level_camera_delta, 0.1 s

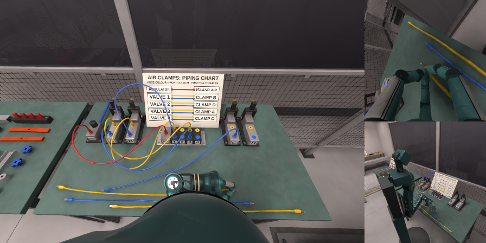R 196 632 159, 79 61 -1, -61 79 0, 0, tips 0 0 147, 10 6 150, -10 6 150. Base. Head 13 51. Camera 690, 0 78 63, 100 0 0

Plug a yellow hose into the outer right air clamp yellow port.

R507500500500500500533t500521484i467480468m533481470 B500500500 E500500
